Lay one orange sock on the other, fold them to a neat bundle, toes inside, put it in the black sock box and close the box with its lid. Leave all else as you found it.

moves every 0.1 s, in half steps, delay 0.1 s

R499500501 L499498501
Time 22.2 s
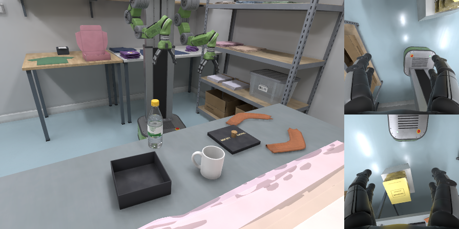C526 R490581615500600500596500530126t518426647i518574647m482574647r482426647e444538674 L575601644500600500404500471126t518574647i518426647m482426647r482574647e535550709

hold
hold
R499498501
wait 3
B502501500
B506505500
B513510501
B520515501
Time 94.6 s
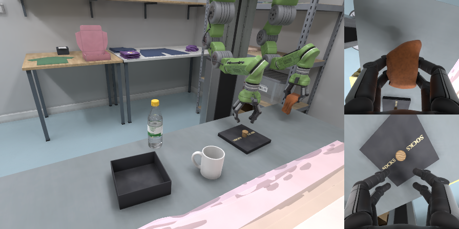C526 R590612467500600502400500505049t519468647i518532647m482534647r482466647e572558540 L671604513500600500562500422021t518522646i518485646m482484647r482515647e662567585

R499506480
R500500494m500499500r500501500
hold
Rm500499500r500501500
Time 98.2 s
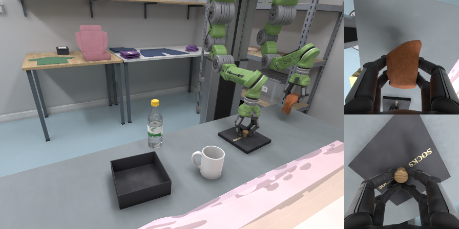C526 R590626461500600500400500505016t519484646i518516646m482505645r482494645e572562536 L671604513500600500562500422021t518522646i518485646m482484647r482515647e662567585

Rt500513495i500481492m500484491r500516491
Rm500483491r500517491
Rt500514495i500480492
R500496500t500514494i500479491m500482490r500518490
R499480501t500515494i500478491m500481490r500519490
R500462503i500477490m500480489r500520489
R500444508t500516493i500476489
R501430517t500517492i500474488m500478487r500522487
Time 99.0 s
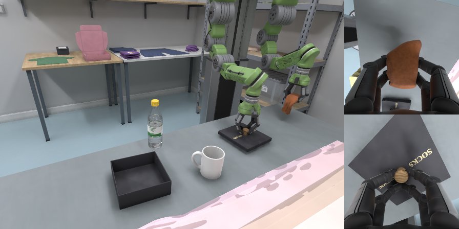C526 R590623461500600500400500505015t519484646i518515646m482505645r482495645e572561536 L671604513500600500562500422021t518522646i518485646m482484647r482515647e662567585

R501426538t500520490i500471485m500474484r500526484
R503432559t500522489i500468482m500471481r500529481
R504452582t500524487i500465479m500468478r500531478
R505472593t500525487i500464479m500468477r500532478
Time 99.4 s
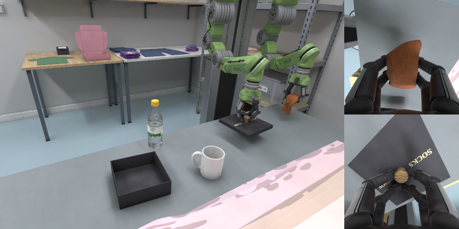C526 R590608468500600500400500505015t519485646i518515646m482505645r482495645e571557543 L671604513500600500562500422021t518522646i518485646m482484647r482515647e662567585

R504488598
R503496592
R502500572
R503500551
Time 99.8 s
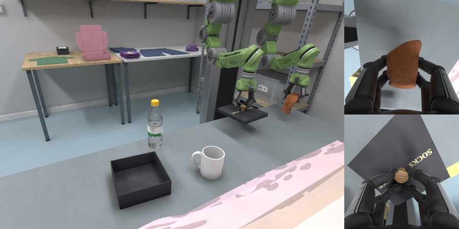C526 R591604487500600499400500505014t519485646i518515646m482505645r482495645e567556560 L671604513500600500562500422021t518522646i518485646m482484647r482515647e662567585

R501500528
hold
hold
hold
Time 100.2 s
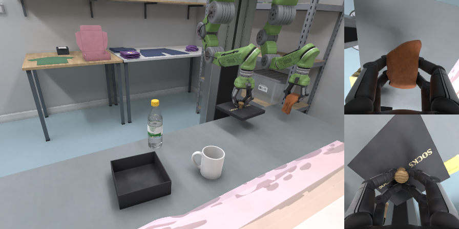C526 R591604494500600500400500505014t519485646i518515646m482505645r482495645e565556565 L671604513500600500562500422021t518522646i518485646m482484647r482515647e662567585

hold
hold
B494499500
B483498499
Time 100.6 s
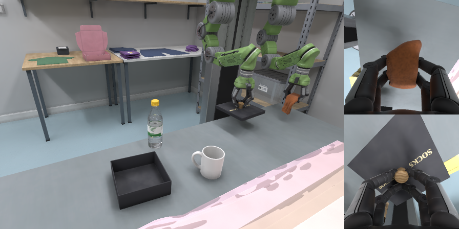C526 R591604494500600500400500505014t519485646i518515646m482505645r482495645e565556565 L671604513500600500562500422021t518522646i518485646m482484647r482515647e662567585

B471497499
B460495499
B449494499
B441493499
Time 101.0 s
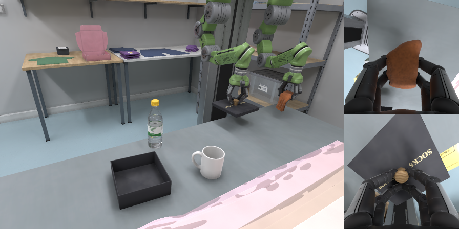C526 R587604504500600501400500506014t519485646i518515646m482505645r482495645e561556576 L667604523500600500562500422021t518522646i518485646m482484647r482515647e658567596

B437493498
B435492498
B434493498
B435493498
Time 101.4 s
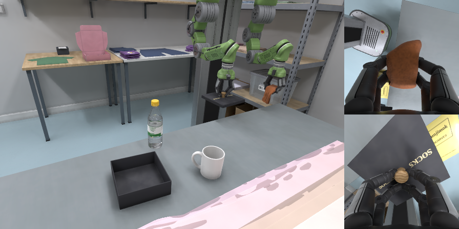C526 R576604532500600500400500506014t519485646i518515646m482505645r482495645e551556600 L656603551500600500562500421021t518522646i518485646m482484647r482515647e648567620

B439493498
B446493499
R500500500 B454495499
B464496499
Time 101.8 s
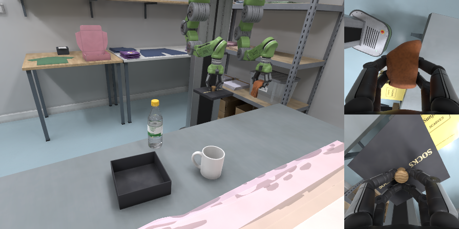C526 R567604554500600500400500507014t519485646i518515646m482505645r482495645e542556624 L647603572500600499561500421021t518522646i518485646m482484647r482515647e639567644

B475497499
B488498500
B497498500
B500496501
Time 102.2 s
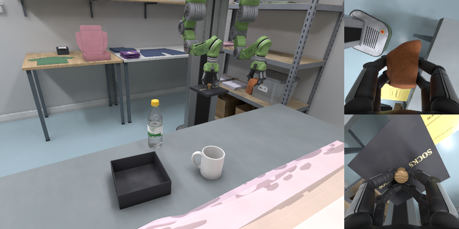C526 R563604565500600500400500507014t519485646i518515646m482505645r482495645e538556635 L643603583500600499561499421021t518522646i518485646m482484647r482515647e635567654

B500492503
B499487504
B498482505
B497477506
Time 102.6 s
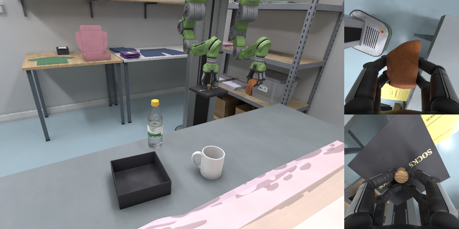C526 R561604563499600501400499506014t519485646i518515646m482505645r482495645e535556634 L641604582499600500562500422021t518522646i518485646m482484647r482515647e632567654

B497473508
B497470509
B497466510
B497463511
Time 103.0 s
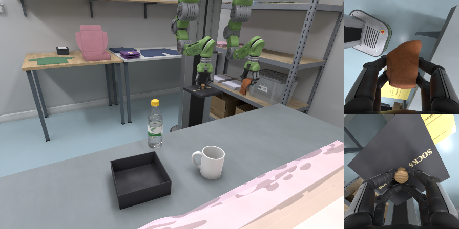C526 R551604561500600500400500504014t519485646i518515646m482505645r482495645e525556632 L630604582500600500564500423021t518522646i518485646m482484647r482515647e622567654

B496459513
B496455514
B496451514
B495448515
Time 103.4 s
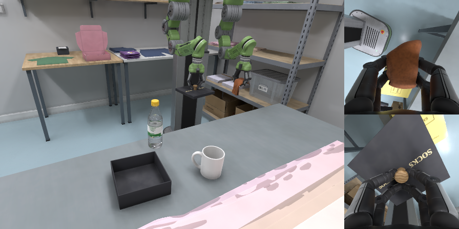C526 R537604557500600500400500500014t519485646i518515646m482505645r482495645e509556627 L616604581500600500567500425021t518522646i518485646m482484647r482515647e605567652

B495445516
B495443517
B495440518
B494438519
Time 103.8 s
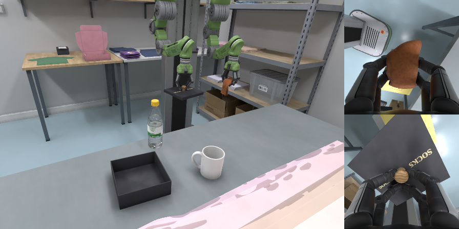C526 R519604551500600500400500495014t519485646i518515646m482505645r482495645e488556620 L596604579500600500570500429021t518522646i518485646m482484647r482515647e583567650

B494435519
B494434519
B494432520
B494430521
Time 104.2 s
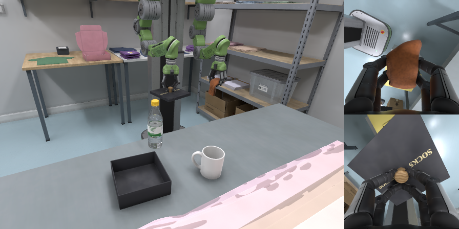C526 R498604544500600500401500489014t519485646i518515646m482505645r482495645e464556610 L574604575500600500574500433021t518522646i518485646m482484647r482515647e556567645

B494428521
B494428521
B494428521
B494427522
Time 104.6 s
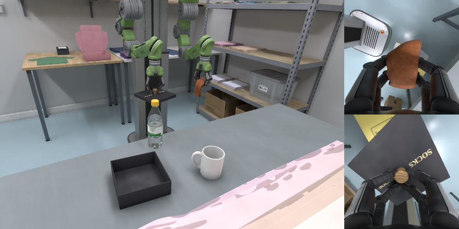C526 R476604533500600500401500483014t519485646i518515646m482505645r482495645e438556598 L549604570500600500578500438021t518522646i518485646m482484647r482515647e528567639

B494427522
B494427522
B494428521
B493428521
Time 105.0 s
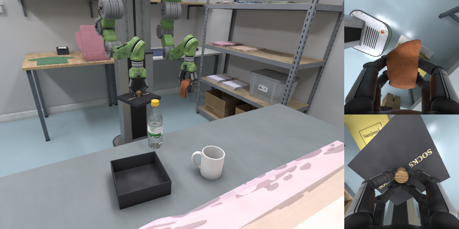C526 R454604522500600500403500477014t519485646i518515646m482505645r482495645e412556584 L525604563500600500582500443021t518522646i518485646m482484647r482515647e499567630

B493429521
B494430521
B495431521
B494433520
